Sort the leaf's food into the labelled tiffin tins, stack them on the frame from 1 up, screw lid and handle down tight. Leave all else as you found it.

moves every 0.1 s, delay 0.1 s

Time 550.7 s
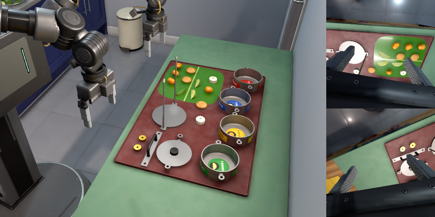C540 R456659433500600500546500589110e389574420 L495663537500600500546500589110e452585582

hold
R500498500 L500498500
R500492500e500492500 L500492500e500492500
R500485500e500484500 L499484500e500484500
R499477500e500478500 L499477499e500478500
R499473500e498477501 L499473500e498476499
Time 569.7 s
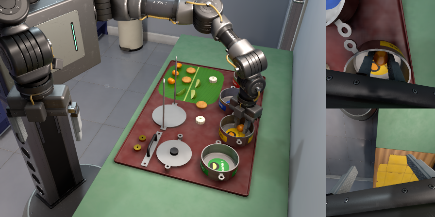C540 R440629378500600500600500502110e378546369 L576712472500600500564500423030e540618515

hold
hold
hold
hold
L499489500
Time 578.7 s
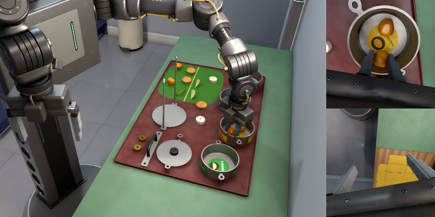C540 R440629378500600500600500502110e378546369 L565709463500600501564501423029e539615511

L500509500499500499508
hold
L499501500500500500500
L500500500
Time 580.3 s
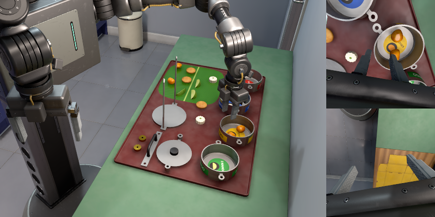C540 R440629378500600500600500502110e378546369 L562696482500600500539500408040e541602536

L487501555500525500500
L484503554500526500500
L481503553500526500500
L476503551501526500500
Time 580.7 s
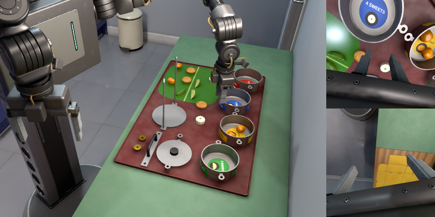C540 R440629378500600500600500502110e378546369 L556696504501600500504500400040e538602560

L473503549501526500500
L468503546501526501500
L464503544500526501500e477509547
L461503540500526500500
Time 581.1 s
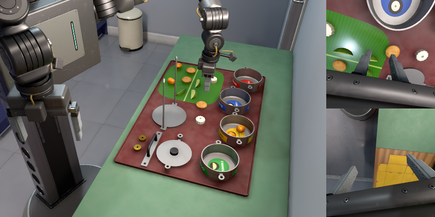C540 R440629378500600500600500502110e378546369 L544698524500600500467500406040e529605580

L458503538500526500500
L456504536500525501500
L456504534500525501500
L456506533501524500500
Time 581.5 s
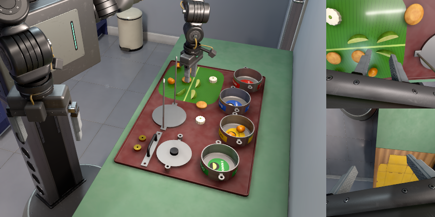C540 R440629378500600500600500502110e378546369 L527699540500600499435500424040e517613598

L460508530501522500500
L470510523500516501500e474512524
L480510516500511501500e482505516
L491506508e493499506
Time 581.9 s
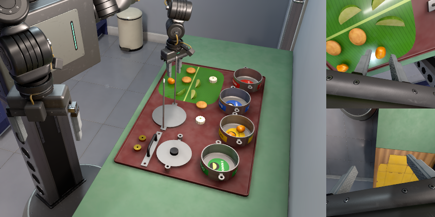C540 R440629379500600500600500502110e378546369 L513702551500600500417500444040e506619608

L497503502
L500500499500500500500
hold
hold
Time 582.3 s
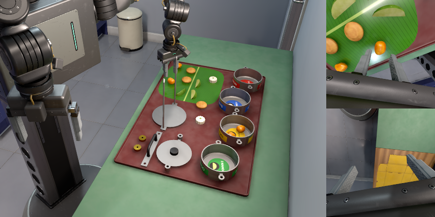C540 R440629378500600500600500502110e378546369 L511703552500600500415500447040e505619609

L501506500
L503513499
L503518499
L502520498500500500497
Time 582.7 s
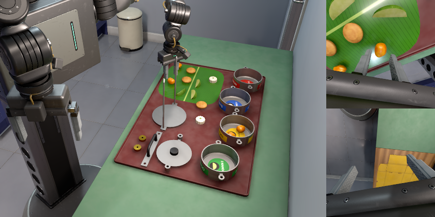C540 R440629378500600500600500502110e378546369 L512708552500600500415500447040e507619608

L501519499500500500496
L500515500
L500508500500500500497
hold
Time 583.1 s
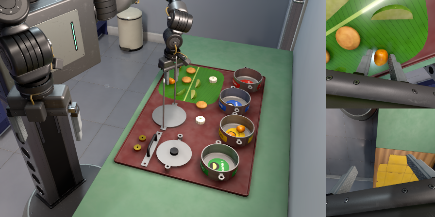C540 R440629378500600500600500502110e378546369 L512714551500600500415500447033e509619606

L500500500500500500497
hold
L500500500500500500497
hold
hold
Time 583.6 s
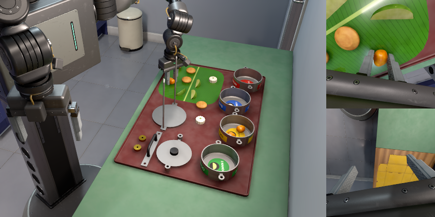C540 R440629378500600500600500502110e378546369 L512714551500600500415500447029e509619605

L500490500
L501479499
L506473494500499499500
L514474487
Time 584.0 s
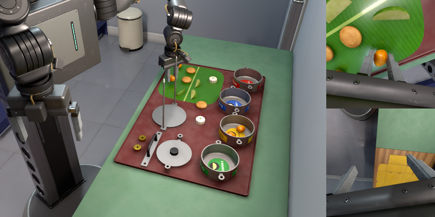C540 R440629379500600500600500502110e378546369 L513708551500600500416500446028e508618606

L525478475500498500500
L536483466
L541488460500498500500
L541491459500497500500
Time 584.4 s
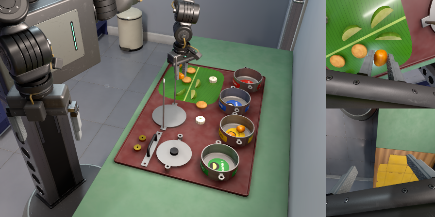C540 R440629378500600500600500502110e378546369 L526700538500600500417500444028e520615595

L539493459e531487458
L538493458500498500500e529484455
L537493455500498499500e527482451
L534494454500498499500e523483450
